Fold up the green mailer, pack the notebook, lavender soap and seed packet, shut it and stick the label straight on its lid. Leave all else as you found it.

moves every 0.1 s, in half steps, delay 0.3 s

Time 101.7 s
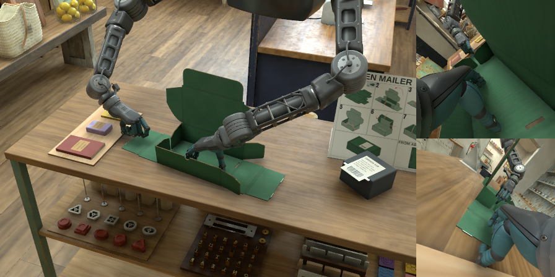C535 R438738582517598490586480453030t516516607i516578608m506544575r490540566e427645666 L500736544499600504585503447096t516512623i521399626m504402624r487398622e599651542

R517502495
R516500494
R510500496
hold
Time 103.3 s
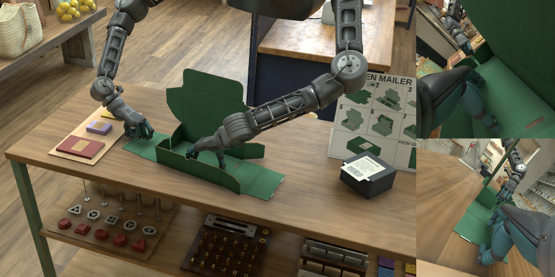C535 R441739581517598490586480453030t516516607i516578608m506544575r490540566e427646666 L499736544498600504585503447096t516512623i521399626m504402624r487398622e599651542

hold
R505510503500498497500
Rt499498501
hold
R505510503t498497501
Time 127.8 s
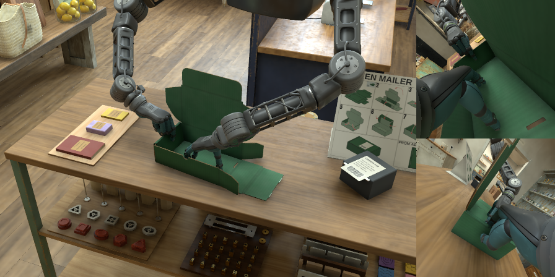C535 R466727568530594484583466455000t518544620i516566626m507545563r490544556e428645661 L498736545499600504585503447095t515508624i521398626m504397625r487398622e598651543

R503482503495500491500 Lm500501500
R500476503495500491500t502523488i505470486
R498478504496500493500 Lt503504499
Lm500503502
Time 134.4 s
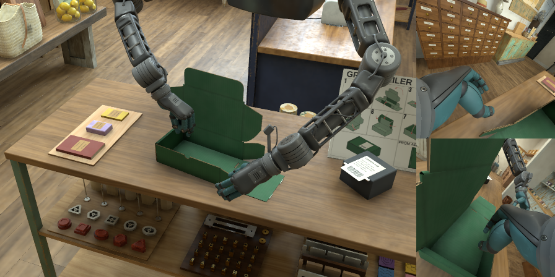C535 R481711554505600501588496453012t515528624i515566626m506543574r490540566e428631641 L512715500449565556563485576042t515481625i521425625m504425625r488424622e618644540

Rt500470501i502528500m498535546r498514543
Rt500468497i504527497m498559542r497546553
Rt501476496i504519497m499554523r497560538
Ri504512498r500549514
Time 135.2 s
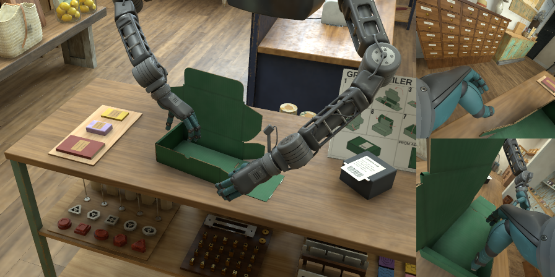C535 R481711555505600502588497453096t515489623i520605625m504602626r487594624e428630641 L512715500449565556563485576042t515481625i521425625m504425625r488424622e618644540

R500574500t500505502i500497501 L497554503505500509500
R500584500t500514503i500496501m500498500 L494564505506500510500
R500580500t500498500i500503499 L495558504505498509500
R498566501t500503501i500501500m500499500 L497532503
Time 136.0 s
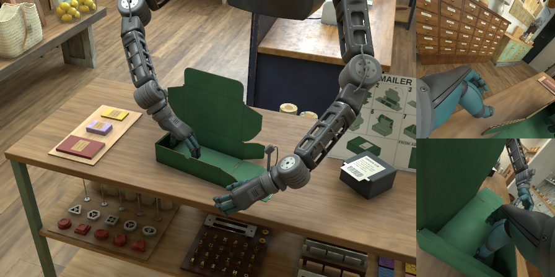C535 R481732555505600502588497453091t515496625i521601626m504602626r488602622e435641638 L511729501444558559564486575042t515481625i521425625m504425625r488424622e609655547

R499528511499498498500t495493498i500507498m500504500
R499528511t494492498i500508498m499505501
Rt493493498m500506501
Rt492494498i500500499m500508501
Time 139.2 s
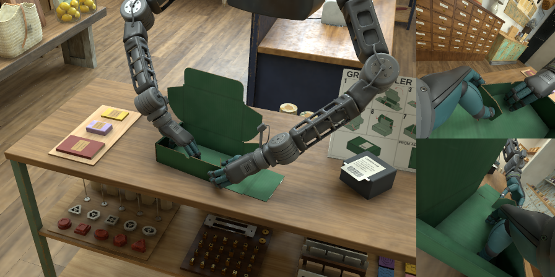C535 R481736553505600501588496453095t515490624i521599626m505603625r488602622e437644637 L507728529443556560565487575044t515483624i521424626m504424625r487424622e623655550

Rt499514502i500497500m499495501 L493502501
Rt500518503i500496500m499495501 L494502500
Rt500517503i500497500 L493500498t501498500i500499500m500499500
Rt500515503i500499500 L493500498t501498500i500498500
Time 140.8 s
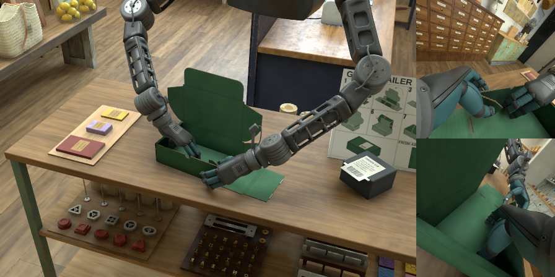C535 R481736553504600501588497453093t516492624i521596627m505604625r488602622e437644636 L501728528443556560565486574041t515481624i521425626m504425625r488425622e618656549

Rt499504501i500502499
Rt499506501
Rt500507502i500501500
Rt500506501i500502500
Rt500505501
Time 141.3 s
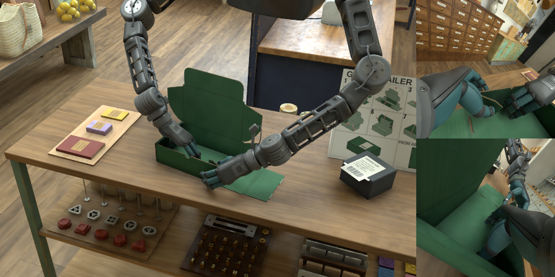C535 R481736553504600501588497453093t515492624i521597627m504603624r488602622e437644636 L501728528443556560565486574041t515481625i521425626m504425625r488425622e618656549

Rt499506501
hold
Rt499505501m500499501
Rt500504501i500502499 L504502502
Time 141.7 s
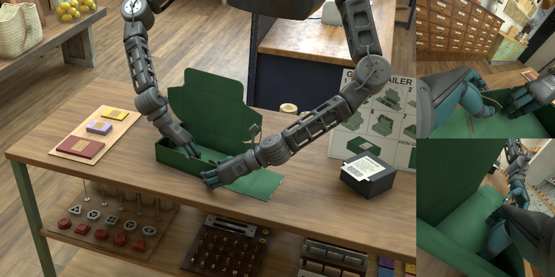C535 R481736553504600501588497453094t515491624i521598626m504603624r488602622e437644636 L501728528443556560565486574041t515481625i521425626m504425625r488425622e618656549

L507502505t499499500
Rt499503501 L508502506
L510502505
L510500505
L508500506
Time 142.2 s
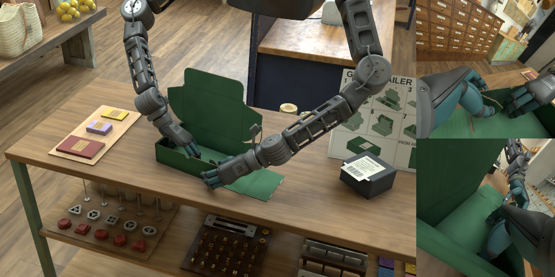C535 R481736553504600501588497453095t516491624i521600626m505603624r488602622e437644636 L502728528443556560565486574041t515481625i521425626m504425625r488425622e618656549

L508502506
L508502506
L508502506
L508502506t501500499
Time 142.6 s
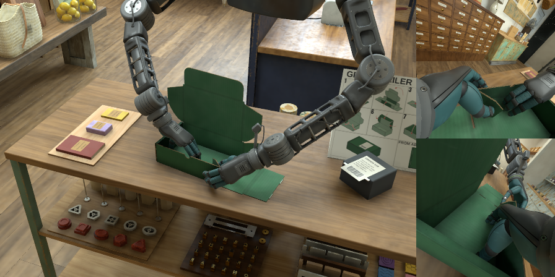C535 R481736553504600501588496453096t516491624i521600625m505602624r488602622e437644637 L503728529443556560565486574041t514481625i521425626m504425625r488425622e620656549

L508500506
L508500506
L511502504
L516502500e510496499
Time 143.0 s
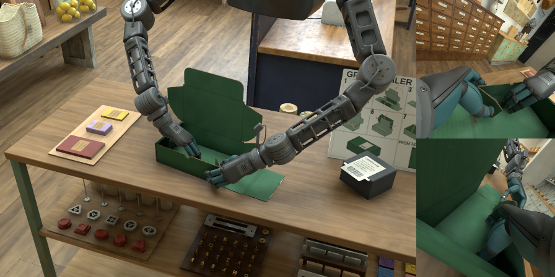C535 R481736553504600501588496453096t516491624i521600625m505602624r488602622e437644637 L505728529443556560565486574041t514481624i521425626m504425625r488425622e621656550

L527502492t501500501e516494500
L541500483t501500501e522494504
Rm499499501 L554498474i499502499e531494508
L564494470t499500500m500502499e535490507
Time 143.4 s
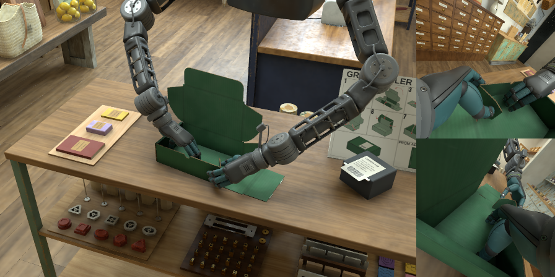C535 R481736553504600501588496453096t516491624i521600625m505602624r488602622e437644637 L507728529443556560565487574043t515481624i521424626m504424626r487424622e623656550

L575492477503500497500t499500500e545480503
L582490487508500493500i500501500
L587490506515500490500i500500501
L595488523518500487500
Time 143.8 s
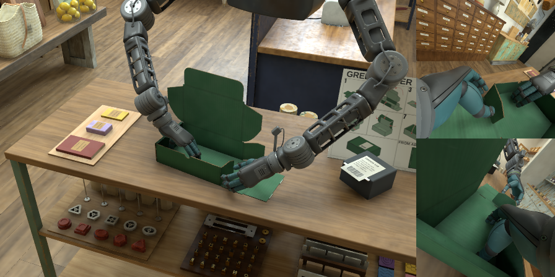C535 R481736553504600501588496453096t515491624i521600625m504602624r488602622e437644637 L519727523443556560565486574042t515481624i521425625m504425625r488425622e629654551

L592490542518502487500
L584494557514502488500
L573498572509500492500
L565500584e555456524
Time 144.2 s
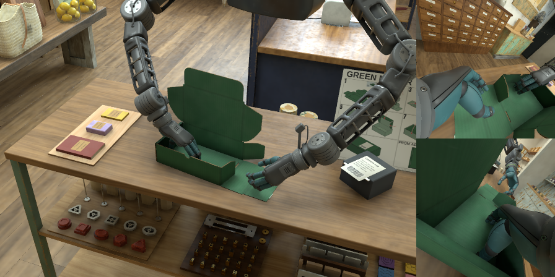C535 R481736553505600501588496453096t515491624i521600625m504602624r488602622e437644637 L539724525447554566564473572041t515482624i520425626m504425625r488425622e642646552

L559502592
L555502593502502499500
L546502592
L534504587
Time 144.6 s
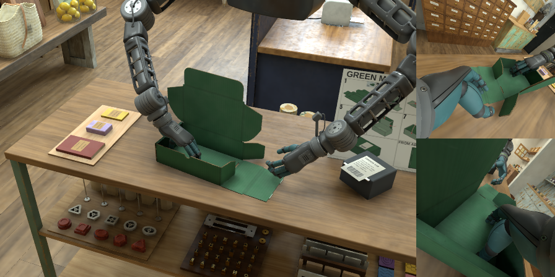C535 R481736553505600501588496453096t515491624i521600625m504602624r488602622e437644637 L554723541450553569562467571041t515482624i520425626m504425625r488425622e655636556

L504506574501500502500
L468508557503500503500
L448506532
L448504508501500502500
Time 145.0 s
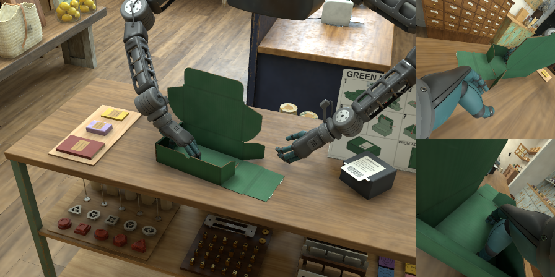C535 R481736553505600501588496453096t515490624i521600625m504602624r488602622e437644637 L562724560450552569562466570041t515482624i520425626m504425625r488425622e664629562

L459502480
L469502461i501499500
L465498451i502492501e470512475
L462498451i502488501e470512475
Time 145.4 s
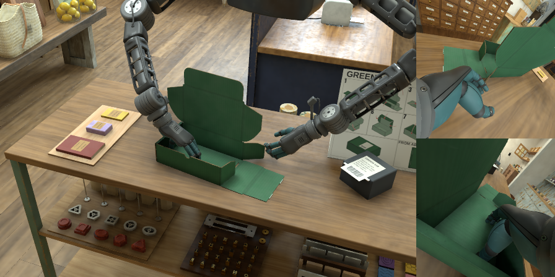C535 R481736553505600501588496453096t515490624i521600625m504602624r488602622e437644637 L553725565449551570563466570039t515482624i520430625m504425625r488425622e660634561

Rt502511503i500498501m501501501 L457496457501502504500i502486501e467516478
Rt503517504i500495501m500500501 L460500460i502491500e467520481
Rt503520505i500492502m500497502 L463502463501500504500e468526488
Rt503523505i500492502 L456504477505498509500
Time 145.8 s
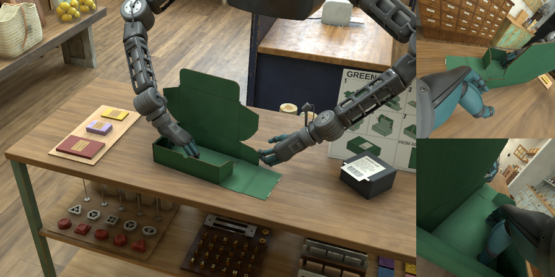C535 R480736553505600500588495453096t512487623i521600625m504599624r488602622e437644637 L546725554449551570562466570041t515482625i521426625m504425625r488425622e655636556

Rt502520504i500495501 L452504494508496512500i500499500
Rt502516503i500497500m500498501 L453506510509496513500i500501500
Rt502512503i500499500m500498501 L453506522509496516500
Rt502509502i500502500m500499501 L455506531509496516500i500502500
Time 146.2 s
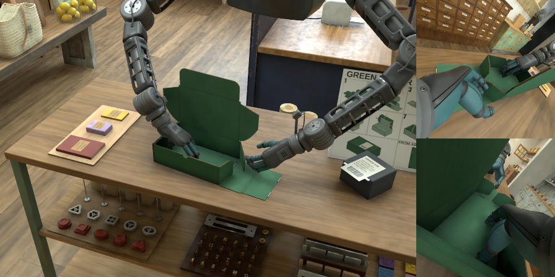C535 R480736553505600500588496453093t513491624i521596627m504600624r488602622e437644637 L536725548446546571564468570044t515482625i522420625m504425625r488425622e648642554

Rt502508502i500503500m500500501 L471504528506496510500i499503500e487540527
Rt502506502 L492502512504498505500
Ri500503499m500501501 L503502503i499502500
Rt502505502 Li500502500
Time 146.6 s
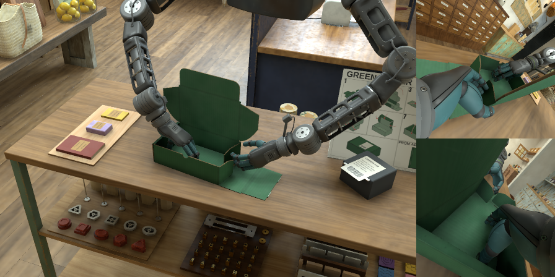C535 R480736553505600500588496453093t513490623i521596627m504600624r488602622e437644637 L525725552440535572566470569043t515482625i522422625m504425625r488425622e643652558

Rt502509502i500501499m500501501 Li500502500
Rt502514503i500499500m500499501 Li500502500
Rt502517504i500498500m500499501 L504502505
Rt502513504i500500499 L507504505i500502500
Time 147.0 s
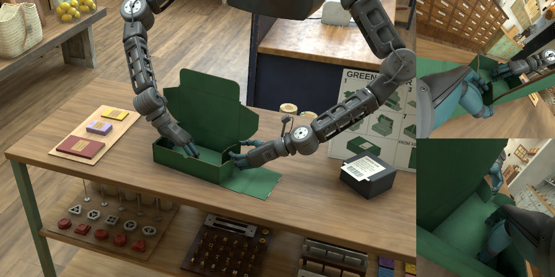C535 R480736553505600500588496453094t513489623i521596627m504599624r488602622e437644637 L524725553439533572566471570042t515482625i521424625m504425625r488425622e642655560

Rt502511503i500501499m500500501
Rt502510503i500502499 L505502503
Rt502510503
Rt502512503i500501499
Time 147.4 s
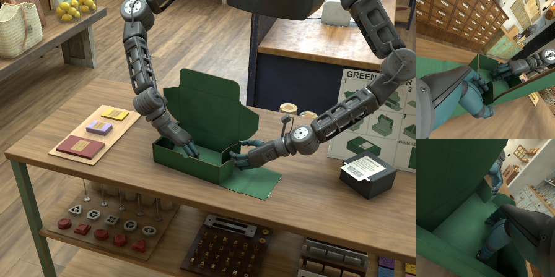C535 R480736553505600500588495453092t513490623i520595627m504599624r488602622e437645637 L524725553439533572566471570041t515482625i521425625m504425625r488425622e642655560

Rt502509502i500503499m500501501 L502500506t500495500i500506500m500504501r500505500
Rt502511503i500502499m500500501 L502502509i500505500
Rt503516504i500499500m500499502 L499504511t500495500i500506500m500504500r500506500
Rt502513503i500501499m500500501 L498504513t500495500i500506500m500506500r500506500
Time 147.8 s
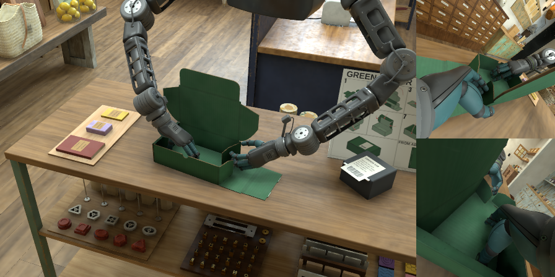C535 R480736553505600500588496453093t513489623i520595627m504599624r488602622e437644637 L525725553439533572565470570041t515482625i521425625m504426625r488425622e642655560

Rt502512503 L499504514t500495500i500506500m500506500r500506500
L501504513t500495500i500507500m500505500r500506500
L501504513t500495500i500502500m500506500r500506500
Rt502510502 L501504513t500495500m500506500r500506500
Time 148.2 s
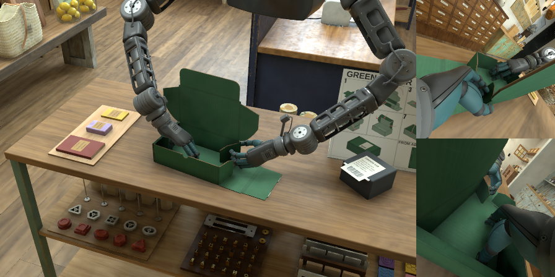C535 R480736553505600500588496453092t513490623i520595627m504599625r488602622e437644637 L524726554439533572565471570029t515475625i521431626m504432625r488432622e642656561

Rt502509502i501503499m500501501 L501506513t500495500m500501500r500506500
Rt502508502 L501506513t500495499m500499499r500506500
Rt502507502i500504499m500502501 L499504514t500495500r500506500
Ri500505499 L499504517t500495500r500501499
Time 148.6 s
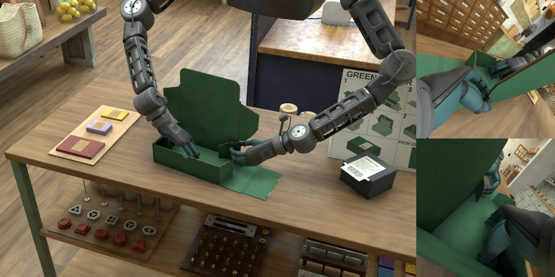C535 R480736553505600500588496453093t513489623i520595627m504599624r488602622e437644637 L523726556439533572566471570019t515469625i521434626m504437626r488440622e642656561

Rt502506502 L499506517r500500499
L499506520t500499499i500503499r500499499
Rt502505502i500503499 L500504518t501486495i500511497m500505499r500502499
L500504516t502484493i500513496m500506498
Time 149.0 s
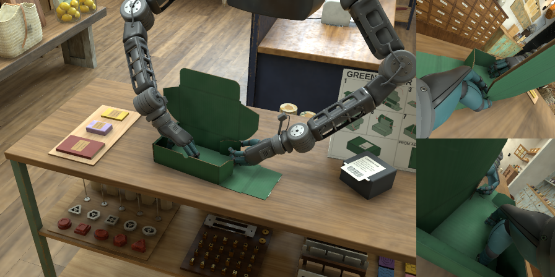C535 R480736553505600500588496454094t513489623i521596627m504599624r488602622e437644637 L522727558439534571565471570014t515464625i521434626m504436625r487442622e642657562

Rt502506502 Lt501487496i500508498m500504499r501503499
Rt502511503i500499500m499501501 Lt502487495
Rt502515503i500497500m499500501 Li499504499m500503499
Rt502518504i500496501 Lt502485494i499506498r500503499
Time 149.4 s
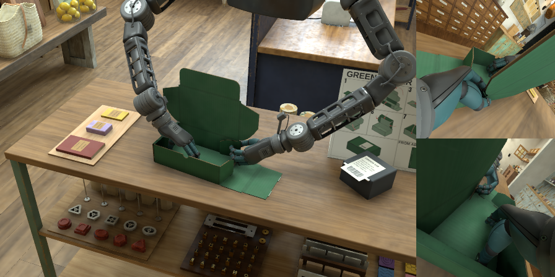C535 R481736553505600500588495454095t513488623i521598627m505598624r488602622e437644637 L522727559439534571565471570005t515460623i521442624m504439624r487439622e642657562

Ri500497500m500499501 Lt501484494i499507498m500504499
Lt502483493
Rt502513503i500500499m499500501 Lt502482492i500508497m500505498
Rt502510502i500502499m499501501
Rt502508502i500503499 Lt502480492i500509497m501506498
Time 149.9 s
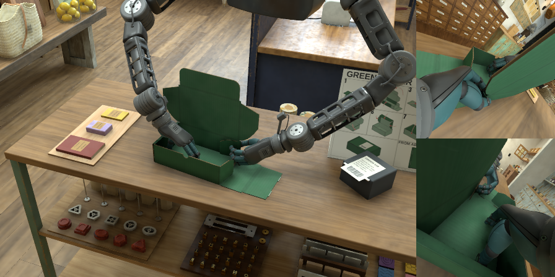C535 R481736553505600500588496454093t513489623i521596627m505599624r488602622e437644637 L522727559439534571565471570005t515460623i521442624m504438624r487439621e642657562

Rt502507502i500504499m499502501 L501502510t501487495i499506498m500504499r500502499
Rt502506502 L502502506t500497499i500501500m500501500r500501500
Ri500504499 L503500503t500502500i500499500m500498500r500499500
L504500499t500504500i500496500m500496500r500496500
Rt502505502 L505498496t500509500i500493500m500493500r500495500
Ri501503499m500502501 L505498493t500521500i500482500m500487500r500488500
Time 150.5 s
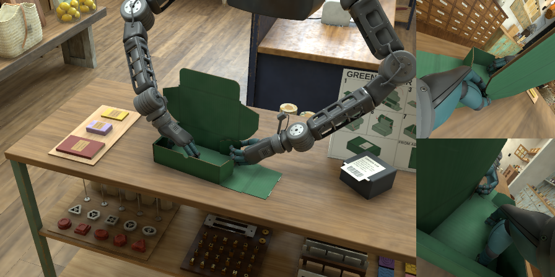C535 R481736553505600500589496454094t513489623i521596627m505599624r488602622e437644637 L522727559439534571565471570005t515460623i521442624m504438625r487439621e642657562

L506498492t500518501i500481501m500491501r500489500
Rt503510502i500500499m500501501 L508498493t500512501i500482500r500491500
Rt503515503i500498500m500499501 L508498493i500491500
Rt503519504i500496501m499498502 L506498495i500503500m500499500
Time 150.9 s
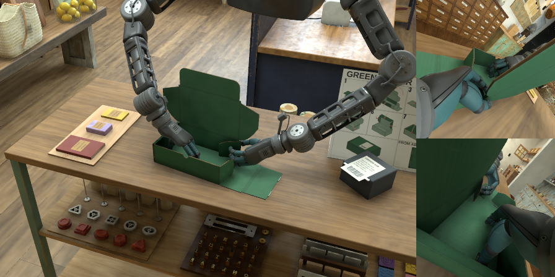C535 R481736553505600500588496454094t512489623i520597627m504599624r488602622e437644637 L522727558439533572566471570022t515469624i521433625m504431625r487433621e642657562

Rt503515504i500499500m499499502 L505500493i500507501
Rt502511503i500501499m499500501 L506500495i500507501
Rt502508502i500503499m500501501 L506498495i500504500
L509498495
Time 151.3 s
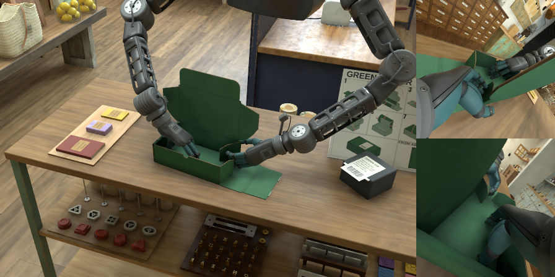C535 R480736553505600500588496454093t513489623i521595627m505599624r488602622e437644637 L523726556439533572566471570045t515481624i521418625m504425626r487424621e642656561

L513498491499500498500
Rt502507502 L522498489496500495500
Rt502506502i500504499m499502501 L531496484496502493500
Rt502505502 L544494477494504487500
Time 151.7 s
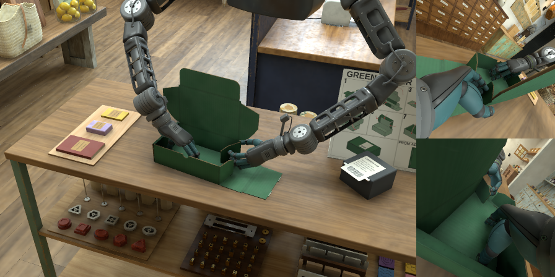C535 R480736553505600500588496454093t513490623i520595627m505599625r488602622e437644637 L524725554439533572566471570042t515481625i521425625m504425625r487424621e642656561

L554490471491504484500e525444470
Rt503508502i501502499m500501501 L562486467489504481500
Rt503513503i500499500m500500501 L557488471490504482500
Rt503517503i500497500m500498501 L537494484495504488500
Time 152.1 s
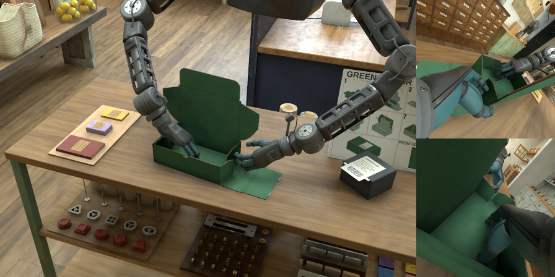C535 R480736553505600500588496454093t512490623i520596627m504599624r488602622e437644637 L530725550442539571565469570042t515481625i521425625m504424625r487424621e645650558

Rt502515503i500499500m499499501 L513500499499502496500
Rt502511503i500502499m499500501 L503500503
Rt502509502i500503499m499501501
Rt502507502i500504499
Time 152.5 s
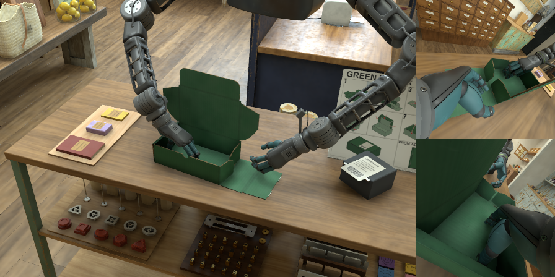C535 R480736553505600500588496454092t513489623i521595627m505599624r488602622e437644637 L541723544449550570563466570042t515481625i521425625m504424625r487424621e650639554

Rt502506502m500502501
Ri501505499
Rt502505502 L501500502
Rt502506502
Rt502510503i500499500m500500501
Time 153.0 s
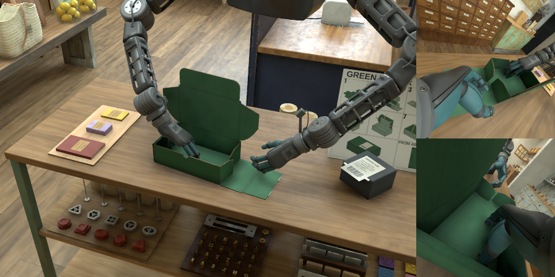C535 R481736553505600500588496454093t513490623i520596627m504599624r488602622e437644637 L541723544449551570563466570042t515481625i521425625m504424625r487424621e650639554

Rt502511503
Rt502509502i500499500 L503502500
Rt502507502m499501501 L484506482494500502500
Rt502506502i500501500 L461514455488498508500
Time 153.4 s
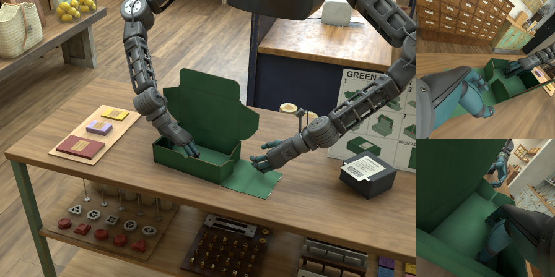C535 R480736553505600500588496453094t513490623i521599626m505599624r488602622e437644637 L540723544449551570563466570042t515481625i521425625m504424625r487424621e650639553

Rt503506502m500502501 L443516438485496510500
L441518435485496510500
Rt502508502i500499500m500501501 L442516439487496509500e441542493
Rt502509502 L444516448488496508500e441536493
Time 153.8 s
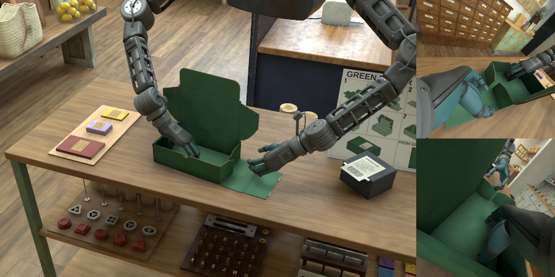C535 R481736553505600500588496453094t513490623i521599626m504599624r488602622e437644637 L536724539447552567563471572042t515481625i521425625m504424625r487424621e646643553

Rt502510502i500498500 L448512471488498505500
Rt502508502i500499500 L452508500
Rt502507502i500501500 L454504517497498500500
Rt502506502 L454502524498498501500
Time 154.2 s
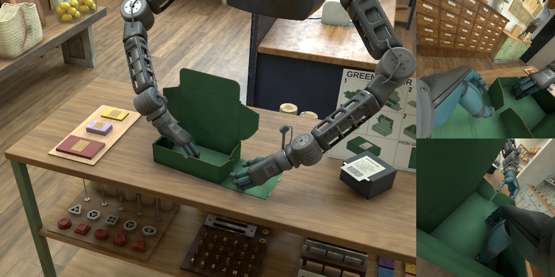C535 R480736553505600500588496453094t513489623i521599626m505599624r488602622e437644637 L522728525442554561563483576042t515481625i521425625m504424625r487424621e634653552

L456500528
Rt502505501 L457500527
Ri500501499 L469500519
Rm499502501 L489502509
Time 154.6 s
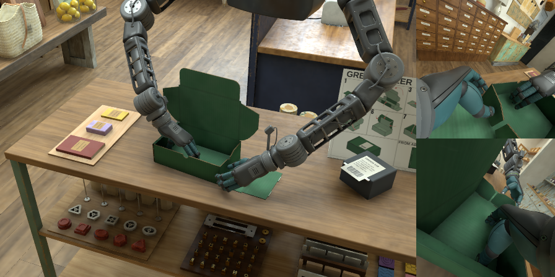C535 R480736553504600500588496454095t513489623i521599626m505599624r488602622e437644637 L511729527441555558563487576042t515481625i521425625m504424625r487424621e626656551

hold
Rt502505502
Ri500501500 L503502503
hold
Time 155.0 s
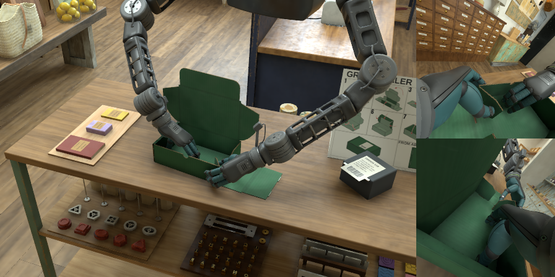C535 R481736553505600500588496454095t513489623i521599626m505599624r488602622e437644637 L504728530441555558563487577042t515481625i521425625m504424625r487424621e622656550

Lt501500500
L503504503
Rt502510503i500497501m500501502
Rt502513503i500496501m500500501
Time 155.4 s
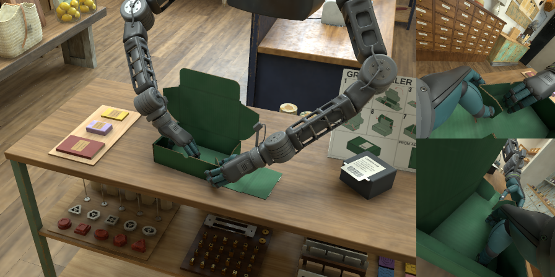C535 R481736553505600500588496454096t513489623i521600626m504599624r488602622e437644637 L504728530441555558563487577042t515481625i521425625m504424625r487424621e622656550

Rt502512503
Rt502509502i500499500m500500501
Rt502507502m500501501 Li500505500m500505500r500505500
Rt502506502i500501500 L500500503
